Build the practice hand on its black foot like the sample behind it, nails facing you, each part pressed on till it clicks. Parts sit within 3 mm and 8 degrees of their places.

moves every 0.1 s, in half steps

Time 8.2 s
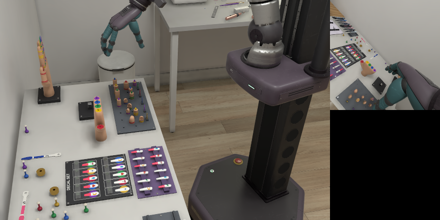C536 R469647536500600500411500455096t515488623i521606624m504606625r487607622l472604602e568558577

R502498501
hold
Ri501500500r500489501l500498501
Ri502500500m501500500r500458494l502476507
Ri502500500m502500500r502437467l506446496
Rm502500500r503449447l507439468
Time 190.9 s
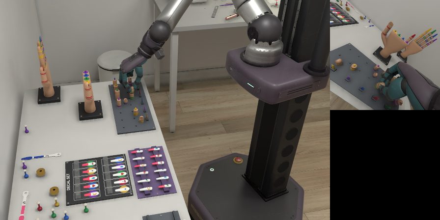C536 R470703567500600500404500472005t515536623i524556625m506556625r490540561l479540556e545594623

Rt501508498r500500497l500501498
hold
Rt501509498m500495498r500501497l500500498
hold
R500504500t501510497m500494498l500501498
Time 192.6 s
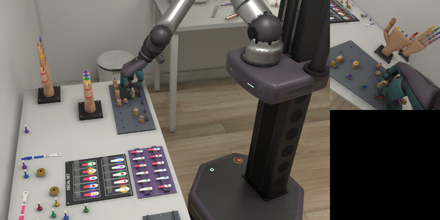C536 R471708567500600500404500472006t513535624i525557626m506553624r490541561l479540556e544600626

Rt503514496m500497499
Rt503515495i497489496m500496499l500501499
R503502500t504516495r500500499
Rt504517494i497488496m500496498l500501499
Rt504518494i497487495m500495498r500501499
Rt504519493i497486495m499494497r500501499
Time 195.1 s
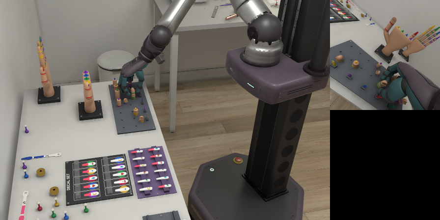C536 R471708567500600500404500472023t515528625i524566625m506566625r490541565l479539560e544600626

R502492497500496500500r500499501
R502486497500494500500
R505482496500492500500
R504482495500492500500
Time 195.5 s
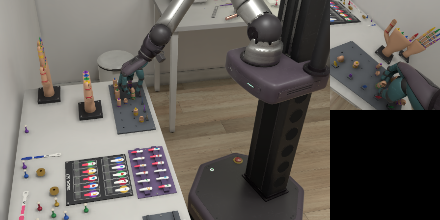C536 R471706567500600500405500469023t515528625i524566625m506566625r490540566l479539560e545597625

hold
R501494498500496500500
hold
hold
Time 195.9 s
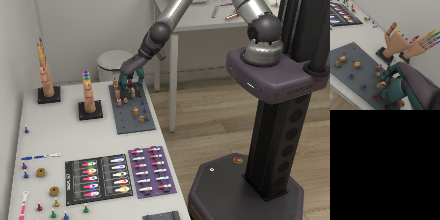C536 R471705567500600500406500467023t515528625i524566625m506566625r490540566l479539560e545594623

R503498500
hold
Rt500507499i500495500m500495500
hold
Ri500495500m500495500
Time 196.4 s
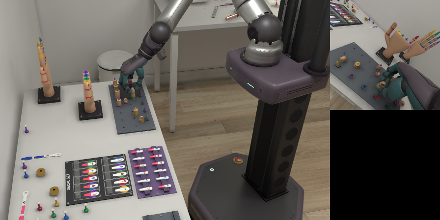C536 R471705567500600500406500467013t515533624i524561625m506561625r490540566l479539560e545594623

Rt500504500i500495500m500495500
Ri500495500m500495500
Rt500498500i500494500m500495500
Rt501503499i499498499m500499499
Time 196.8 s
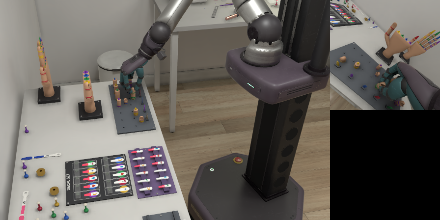C536 R471705567500600500406500467010t514532625i524557626m506557626r490540566l479539560e545594623

Rt501508497i499498498m500499498r500500499l500500498
Rt502514496i499498498m500498498r500500497
Ri499496498m499496498l501500497
Rt501510497i499495498r500500497
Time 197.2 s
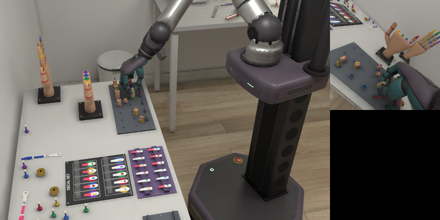C536 R471705567500600500406500467007t515536624i524559625m506558625r490540563l479539557e545594623

Ri499494498r500500497l501501497
Rm500495498
Rr500500497l500500498
Rr500500497l500500498
hold
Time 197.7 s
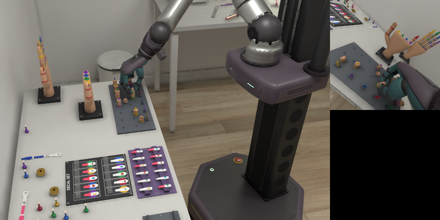C536 R471705567500600500406500467007t515536624i524558625m506558625r491540559l479540554e545594623

Rr499501498l500501498
R501498498
R501496498
R501492498t500509497r500501499l500501499
R503486500
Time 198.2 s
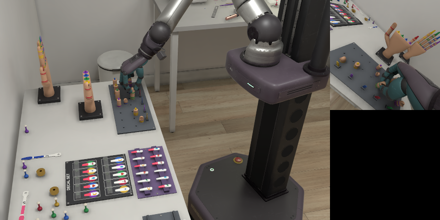C536 R471704566500600500406500467007t515536624i524558625m506558625r490541557l478541552e545593622

R503482500
R500476500r500501499
R498466499
R491458498500502500500
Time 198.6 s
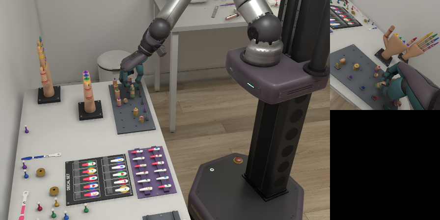C536 R471701566500600500406500467007t514536624i524558625m506558625r490542556l478542551e546588619

R474450495500508500500
R455448494502512501500
R442454492502514501500
R440466490500516500500
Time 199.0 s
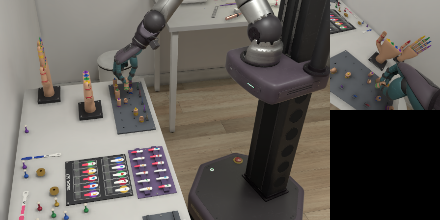C536 R464692566500600501404500472007t514536624i524558625m506558625r490542556l478542551e545581610

R452484492500512500500
R466498495500508500500
hold
R493500500500502503500
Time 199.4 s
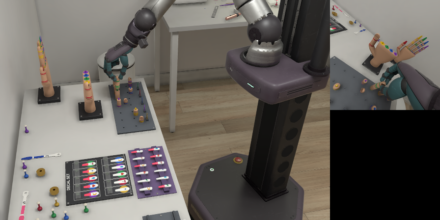C536 R457691565500600501403500478007t514536624i524558625m506558625r490542556l478542551e541582608

hold
hold
hold
hold
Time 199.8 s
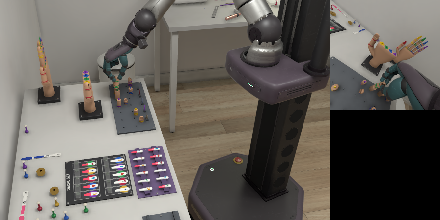C536 R457691565499600501402499478007t514536624i524558625m506558625r490542556l478542551e541582607

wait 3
R504500501
R506502502
R506506502
R504508501
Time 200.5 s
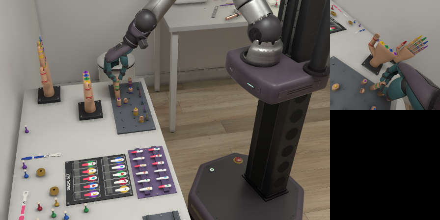C536 R457691565499600501402499478007t514536624i524558625m506558625r490542556l478542551e541581607

R503510500
R503510500
hold
hold
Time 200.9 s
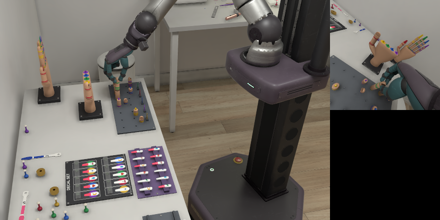C536 R457693565499600501402499478007t514536624i524558625m506558625r490542556l478542551e540582607

hold
R500508500504502495500t502512496i498493498m500495498e490510503
R497514498506502489500t503521492i498489496m500491496e481514499
R500520497t503525489i497487495m499489495
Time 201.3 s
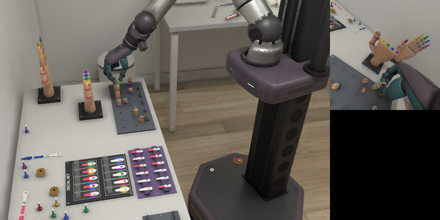C536 R457693565501600502402501479007t514536624i524557625m506558624r490542556l478542551e539583607

R503524500t503525489
R506524502502500497500m499488495
R506522502t504524490
hold
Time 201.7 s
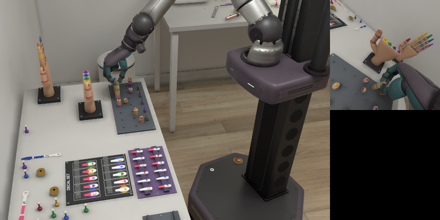C536 R457695564503600503402504479005t513537623i523557625m505558625r490542556l478542551e538583606

hold
hold
R505510504
R503504502500500497500
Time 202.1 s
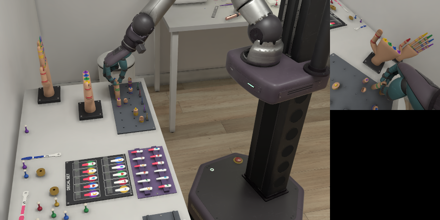C536 R457695564503600503402504479005t513537623i523557625m505558625r490542556l478542551e538583606

R503502502
R502500501
hold
R502500501
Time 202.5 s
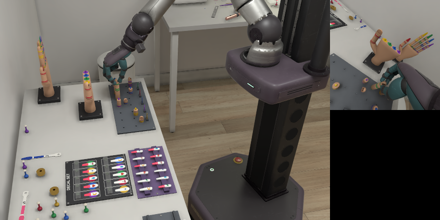C536 R457695564504600503402504479005t514537623i523557625m505558625r490542556l478542551e538583607

hold
hold
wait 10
Rt504522491i498488495m500489494
R503498500t503518493i499490496m501491495
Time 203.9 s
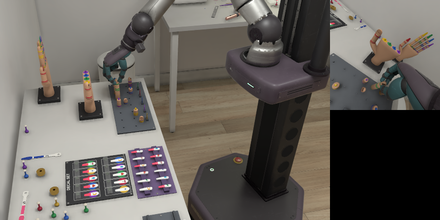C536 R457695565504600503402505479005t514537623i523557625m505558625r490542556l478542551e538583607

R503494500t502515494i499492497m501492496
R503488500t502513496m501493497
R503480500t502512496i498493498
R503474500t502511496i498494498m499494497
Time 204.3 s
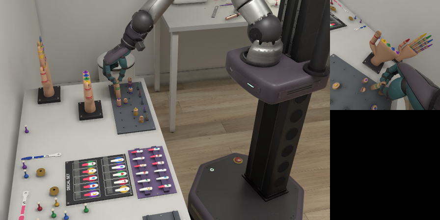C536 R457693565504600503402505479007t514536623i524557625m507558625r490542556l478542551e539583607

R503466500t502511496
R501454498t501510497
R495436494i499494498m500495498
R487422488e524488508
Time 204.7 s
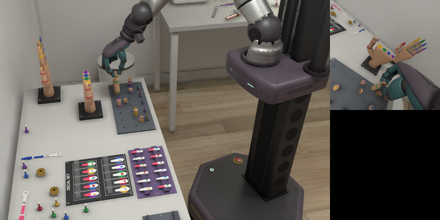C536 R456684564504600503402505479007t514536623i524558625m506558625r490542556l478542551e543581608

R472410474500502500500i499495498m500496498e513490499
R458406459500504500500t501510497e497494488
R445406447499506502500e481496476
R440410440499508502500e469498467
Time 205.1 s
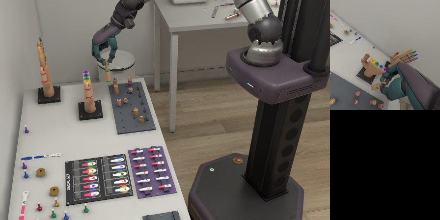C536 R448668557504600503402504481007t514536623i524558625m506558625r490542556l478542551e543579606

R438414439e463500463
R440420440500506503500e460504460
R445434447500506503500
R453452453
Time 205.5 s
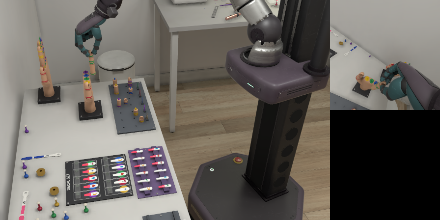C536 R438655547503600503401503485007t514536623i524558625m506558625r490542556l478542551e536580600

R469480467500504500500
R483504483
R495512494
hold
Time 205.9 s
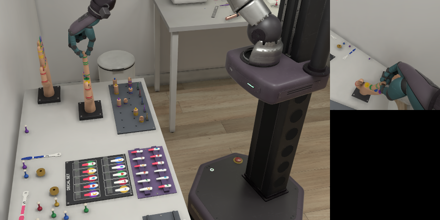C536 R434655544503600503401504486007t514536623i524558625m506558625r490542556l478542551e532581596

hold
R502500501499500502500
hold
hold
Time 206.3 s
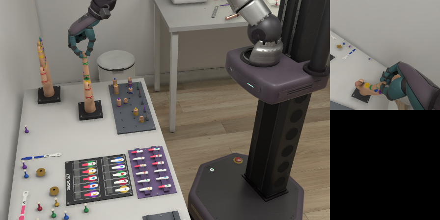C536 R434656544503600502401503486007t514536623i524558625m506558625r490542556l478542551e532581596

R503498500
Rt502509497r500499500
hold
hold
Rt501509497r500499501
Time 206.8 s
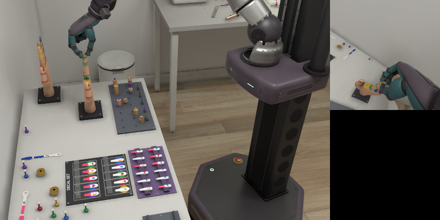C536 R434656544503600502401503486007t514536623i524558625m506558625r490541557l478542551e532581596

hold
Rr500499501
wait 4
R498500499
R497500498
R497504498
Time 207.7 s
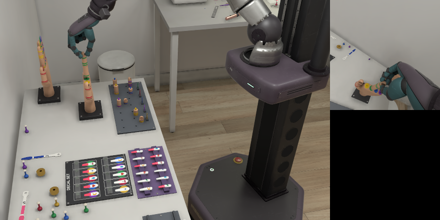C536 R434656543503600502401503486007t514536623i524558625m506558625r490540557l478541551e532581596

R500506500
R502508501
R503510500
hold
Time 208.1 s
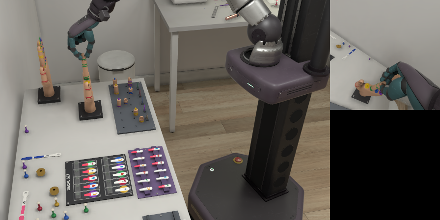C536 R433657543503600502401503486007t514536623i524558625m506558624r490540557l478541551e531582596

R503504500
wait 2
R505508504499502502500t502507498i499496499m500497499r500500508l501498507
R508514506498502503500t503517494i498492497m500493497r500501505l501498505
R508520506498502503500t504526489i497487495m500489494r500502501l500500502
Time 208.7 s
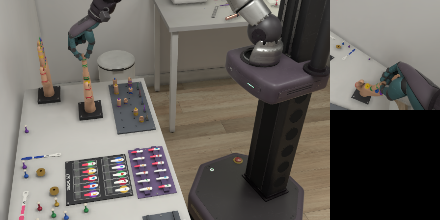C536 R434658543502600502401502487006t515536623i524558625m506558624r490540563l479540556e532581596

R508526506r500500497l500500498
R508528503t503524490r500500497l500500498
R506528502m500488495r499500497l500501498
Rl500501498e494512508
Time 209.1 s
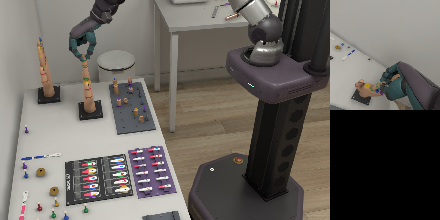C536 R434659544500600501401500487006t515537623i524558625m506558624r490541559l479540554e532581596

hold
Rr500501498l500501498
hold
hold
R504512501
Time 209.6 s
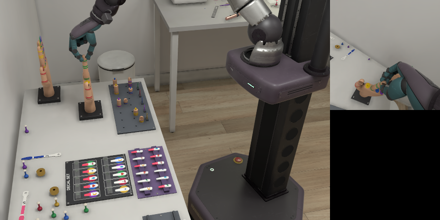C536 R434659544500600501401500487006t514538623i524558625m507559625r490542556l478542551e532582597

R502504501
R502500501500500497500
R501498498
R503498500
